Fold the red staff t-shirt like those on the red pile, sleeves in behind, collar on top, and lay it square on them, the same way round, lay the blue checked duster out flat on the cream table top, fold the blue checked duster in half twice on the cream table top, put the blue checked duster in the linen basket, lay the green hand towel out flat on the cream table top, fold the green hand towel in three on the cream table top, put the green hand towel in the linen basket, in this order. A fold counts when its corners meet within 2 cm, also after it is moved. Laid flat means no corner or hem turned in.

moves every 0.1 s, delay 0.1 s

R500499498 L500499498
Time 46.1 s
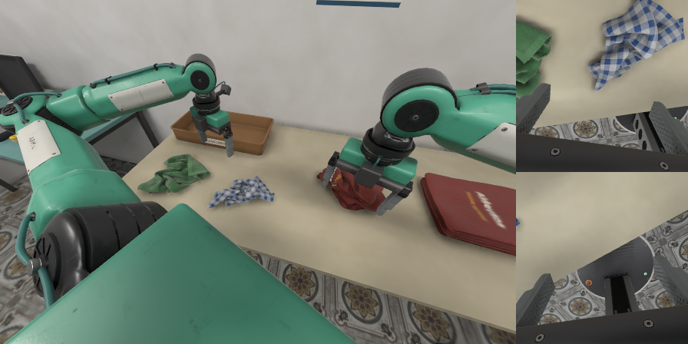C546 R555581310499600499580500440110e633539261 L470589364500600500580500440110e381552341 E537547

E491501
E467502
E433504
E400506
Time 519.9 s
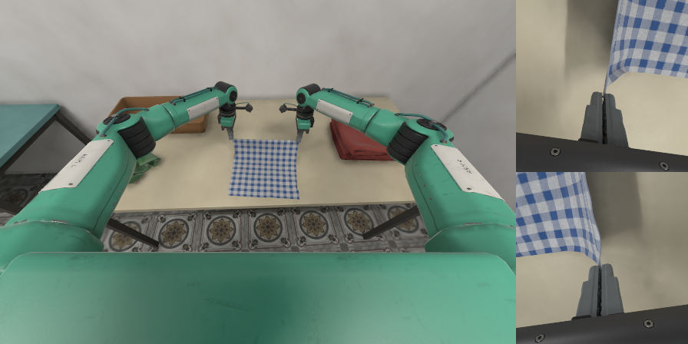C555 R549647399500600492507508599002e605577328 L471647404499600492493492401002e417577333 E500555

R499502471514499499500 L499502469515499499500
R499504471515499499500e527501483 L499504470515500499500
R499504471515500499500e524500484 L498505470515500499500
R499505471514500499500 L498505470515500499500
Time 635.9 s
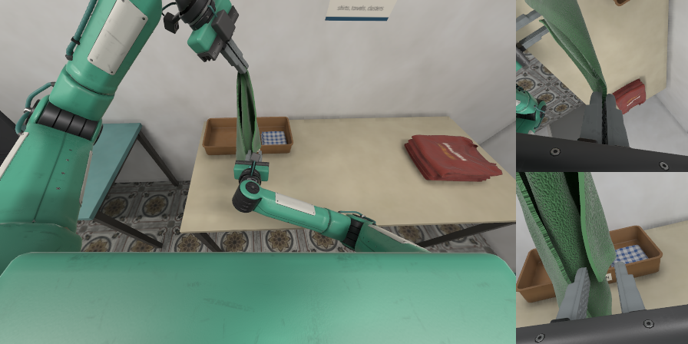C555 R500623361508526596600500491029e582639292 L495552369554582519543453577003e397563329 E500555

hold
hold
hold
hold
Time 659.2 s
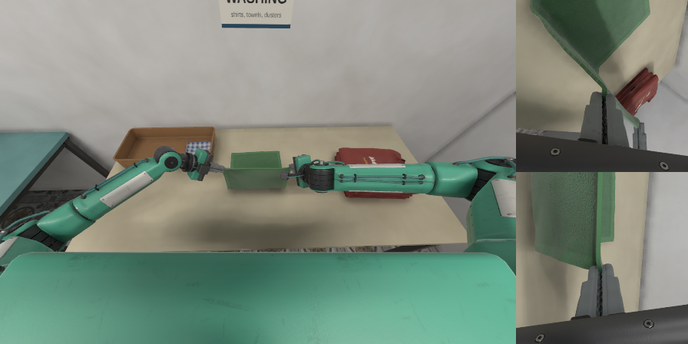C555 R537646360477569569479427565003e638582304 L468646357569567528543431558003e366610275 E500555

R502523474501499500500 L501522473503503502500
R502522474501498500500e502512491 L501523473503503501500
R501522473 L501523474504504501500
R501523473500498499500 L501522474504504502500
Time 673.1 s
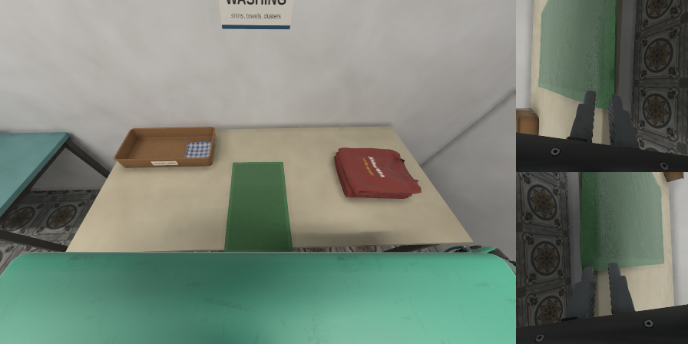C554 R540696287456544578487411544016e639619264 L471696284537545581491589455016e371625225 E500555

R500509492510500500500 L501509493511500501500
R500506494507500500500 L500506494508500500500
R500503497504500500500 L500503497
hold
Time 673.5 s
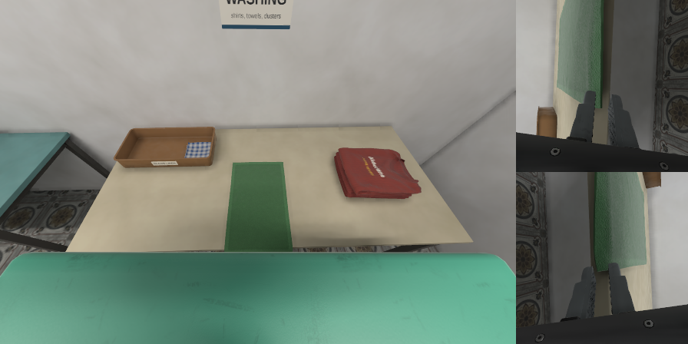C554 R540701284455532584488405529016e634625261 L471701281537531588490595470016e376629222 E500555

R500500500
hold
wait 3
R499500500 L500500500
hold
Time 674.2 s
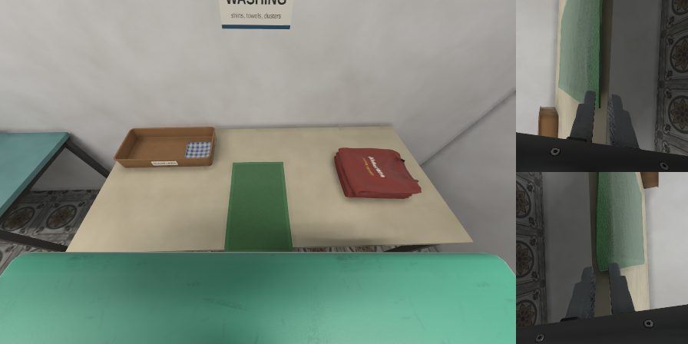C554 R540701283456531584488405528016e634626260 L471701280537531588490595471016e377630222 E500555

hold
hold
R499501501500500500525 L499501502500500500525
R498502503 L498502505
R496503506 L497502508
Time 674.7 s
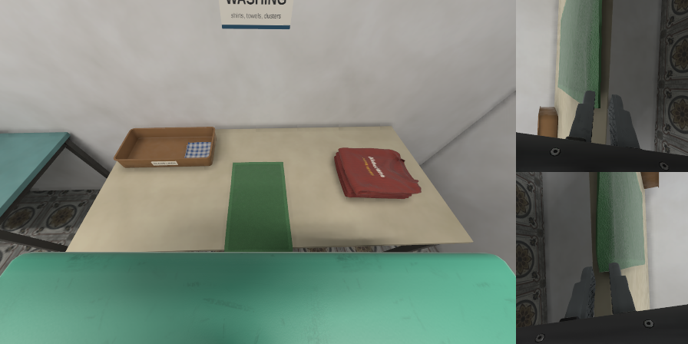C554 R540701284456531584488405528028e633626261 L471701281537531588490595471028e377630223 E500555

R496503508 L497502509
R497501510 L499501511
R498499511 L501500511
R498499510 L501499511e500502509
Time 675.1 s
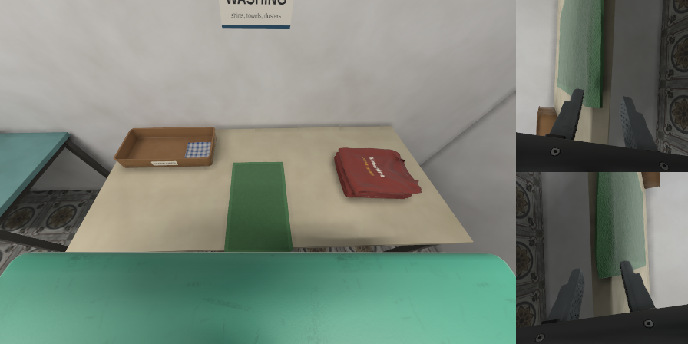C554 R538702288456531584488405528041e632627262 L471702286537531588490595471041e377630224 E500555

R498499509 L501499510e499502508
R498499507 L500499508
R499499505 L500499505
R500499502 L500499502
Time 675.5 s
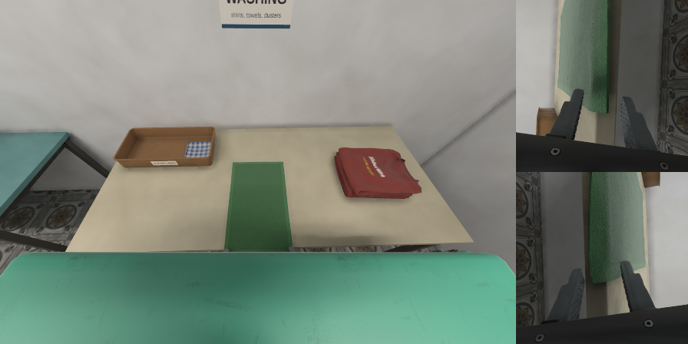C554 R538702292456531584488405528041e632626263 L471702290537531588490595471041e377630227 E500555

hold
hold
R500497499500500500460 L500498499500500500460
R499496500 L500496499
hold
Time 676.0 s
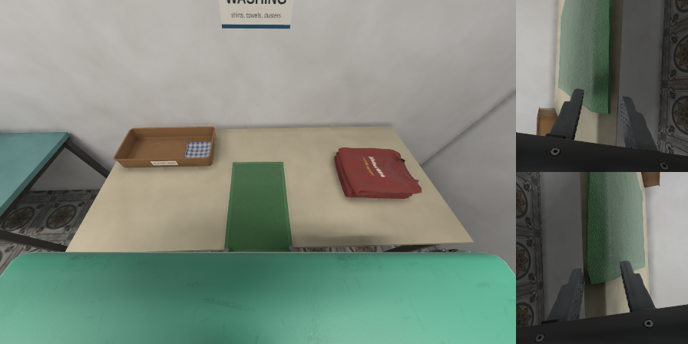C554 R538701292456531584488405528035e632626264 L471701290537531588490595471041e376630227 E500555

R500499499
hold
hold
hold
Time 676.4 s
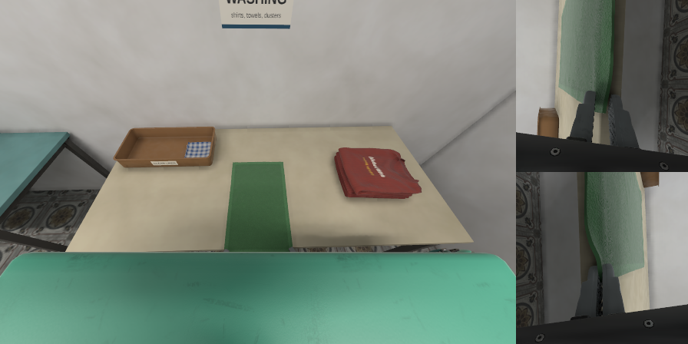C554 R537701292456531584488405528003e633626264 L471701290537531588490595471005e376630227 E500555

hold
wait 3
R500494500497500500500 L500495499497500500500
R500488501493500500500e509489506 L500489500493500500500
R500483503489500500500e513483508 L499484503489500500500
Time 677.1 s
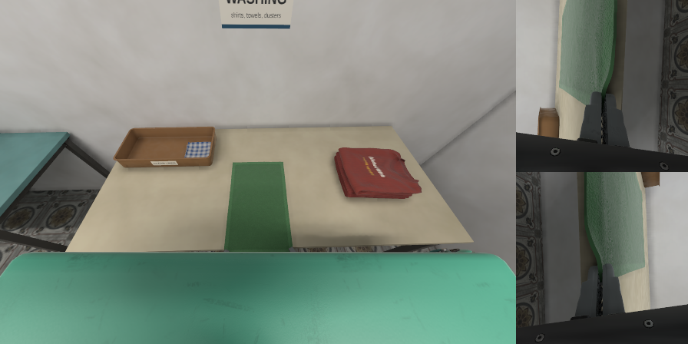C554 R538700292456532584488405530003e633625264 L471700290537532587490595469003e376630227 E500555

R500482505487500500500e515480508 L499482505486500500500
R499482506485500500500e515479509 L500482507485500499500
R500483508484500499500 L500483509484500499500
R500484511484500499500 L500485511484500500500
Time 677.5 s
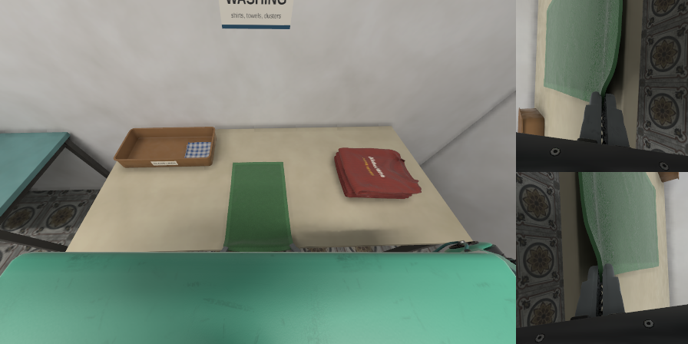C554 R537693295456548576488413547003e639617268 L471693292537548580491587452003e370625229 E500555

R500485513484500500500 L500486512484500500500
R499486513484500500500 L499486513484499499500
R500487513484500500500 L499487513483499499500
R500488514483500499500 L500489514483500500500
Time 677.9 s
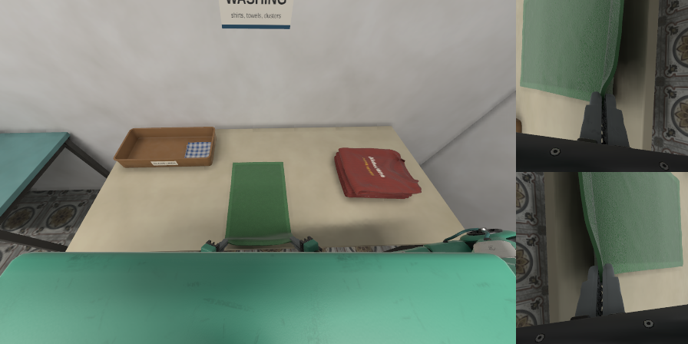C554 R537687300456565562487427567003e644608273 L471686298537565566492573433003e366621238 E500555

R500490516483500499500e501477528 L500491516483500500500
R499492517484500500500e499476530 L500492517483500499500
R499493518484500500500 L499492517484500499500
R500493517483500499500 L499492517484500499500
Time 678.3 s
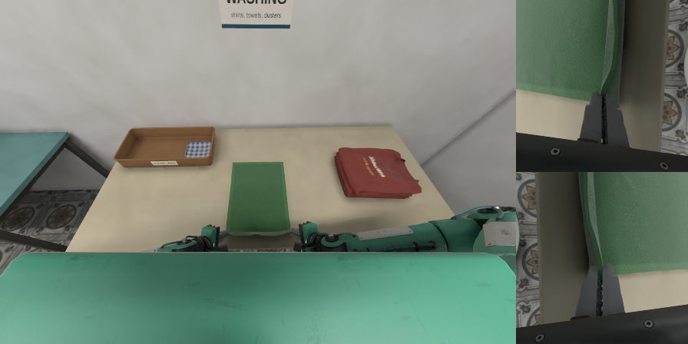C554 R537682307456578545486445582003e645598283 L471682305538579548492555417003e363617252 E500555

R500492517483500499500 L499493517483499500500
R500492517483500500500 L500492517483499500500
R500492517483500500500 L500492518483500499500
R500495518484500499500 L499495518484500499500
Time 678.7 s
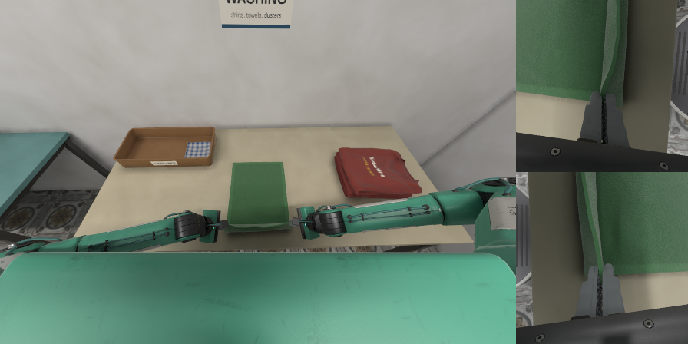C555 R537679315457587525485466593003e643587296 L470679313538588528493533406003e364613266 E500555

R499498519484500499500e482471533 L500498519484500499500
R500502520483500499500e480478529 L500502520484500500500
R500504522483500499500e481485524 L500504522484500500500
R500505523484501499500e482494519 L500505523484499499500
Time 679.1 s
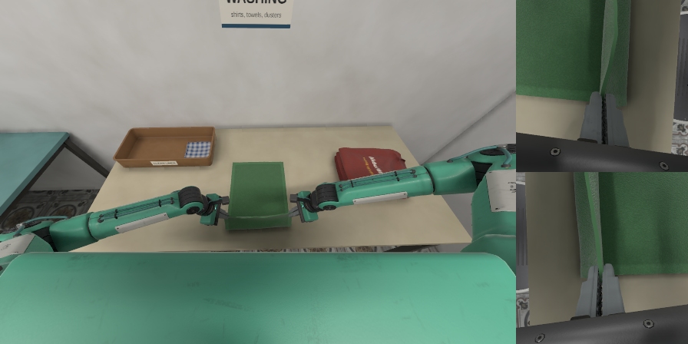C555 R537679323458591503485490598003e636575309 L470678321539592507492510401003e367611277 E500555

R500505522484501500500 L500505523484499499500
R500505521484500500500 L500504522484500500500e519501527
R499504522484500500500 L500505522484500500500e521501527
R499506521485500500500 L499507522485500500500
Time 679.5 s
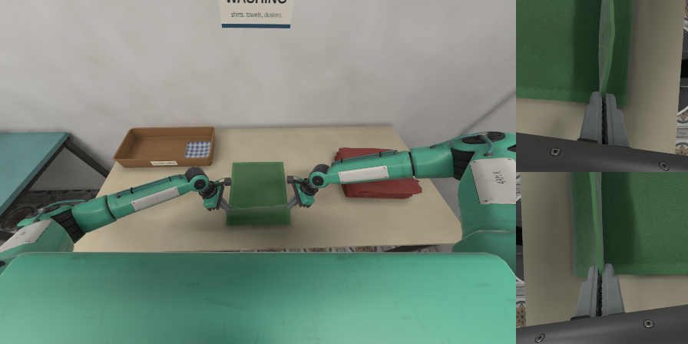C555 R537681334459589482485513598003e628575315 L470681332540590485493486401003e374611288 E500555

R499509521486500500500 L499509522486500500500
R500511520486500499500 L500510521487499500500
R500511520486500499500 L500511520487499500500
R500512520487500499500 L499512520487500500500
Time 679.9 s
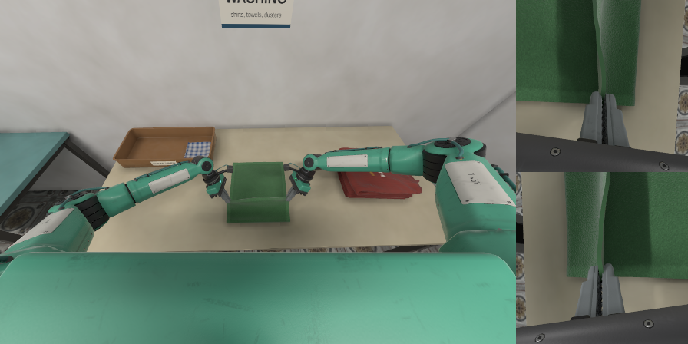C555 R537685344459583463485534593003e620583319 L470685342540585466493465406003e384613297 E500555

R500512520487500500500e464522511 L499513520487500500500
R500512517487500500500e460522511 L500512518487500500500
R500511514488500499500 L500511514488500500500
R500509511490500499500 L500508510490500500500
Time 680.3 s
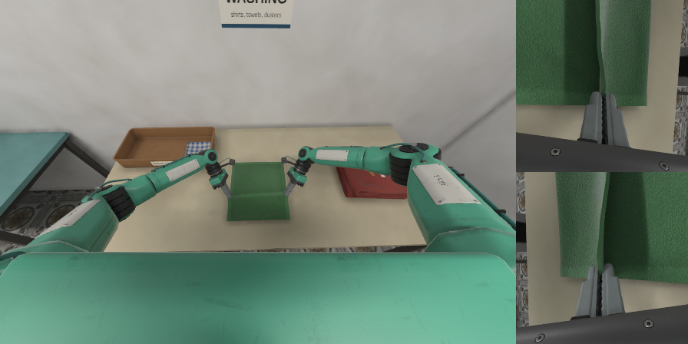C555 R536691352459574447485552584003e605592323 L470691350541576449493447415003e398616305 E500555

R500506507493500499500 L500506507492500500500
R500503503496500500500
R500500500
hold
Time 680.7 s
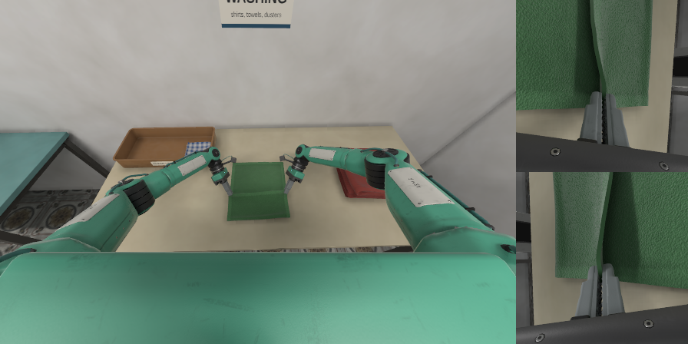C555 R536694356460568438485562577003e594599324 L470694354541569441492438422003e408617310 E500555

hold
hold
hold
hold
R500499500 L500500502
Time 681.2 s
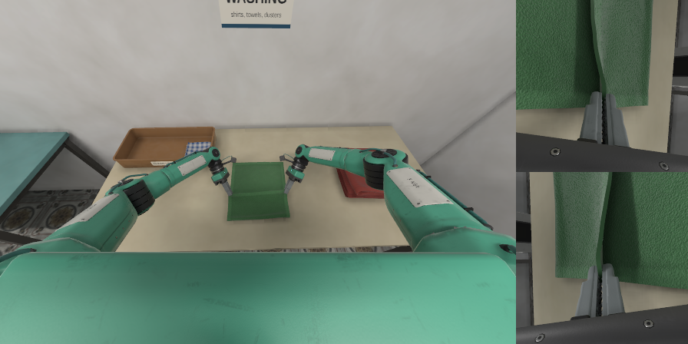C555 R536694356460568438485562577003e594599325 L470694354541569441493438422003e408617310 E500555

R500500501500501500500 L500501504
R501502503 L500501507499501500500
R501502504499501500500 L500502509
R500502504 L501503510500501500500
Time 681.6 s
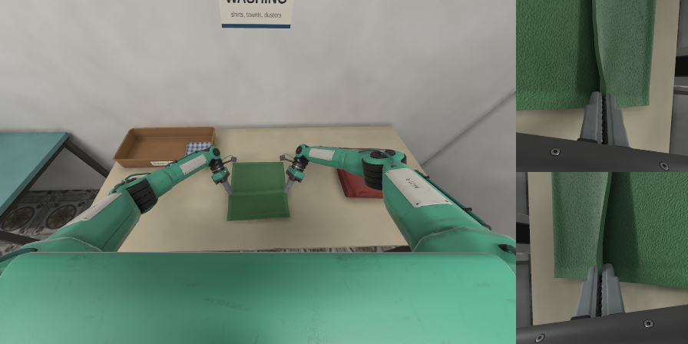C555 R536695357459568439486562577003e593600325 L470694356541569440492437422003e411617312 E500555

R500502504500501499500 L500503509
R500501503 L500501506501501500500
R500500502500501500500 L500500504
L500499501500501500500
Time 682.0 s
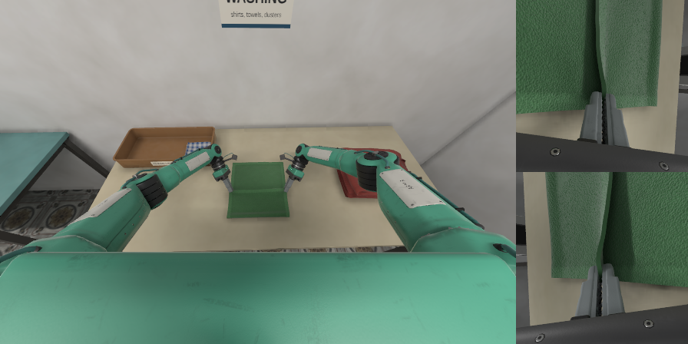C555 R536696359459568439487562577003e589601324 L470696360540569440491438422003e418616315 E500555

hold
hold
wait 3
R500498498 L500498498
R500498497
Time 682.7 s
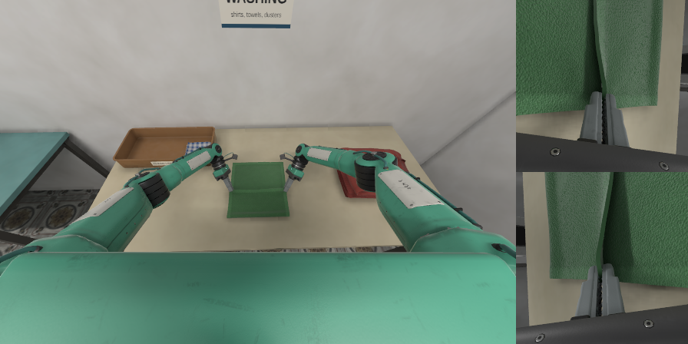C555 R536696360458567439488562577003e589602324 L470696361540569440490438422003e419615316 E500555

hold
L500499498
hold
R500498499500500500511 L500499498500500500511
hold
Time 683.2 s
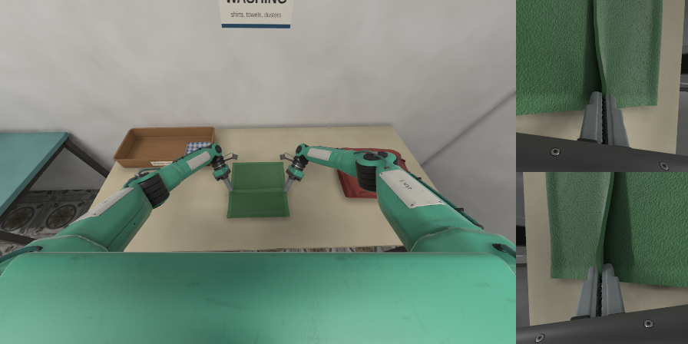C555 R536696359458567439488562577003e589602324 L470696361540569440490438422003e419615315 E500555

hold
hold
R500499498
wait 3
R503494503 L497494503
R506489508501500500500 L494488508
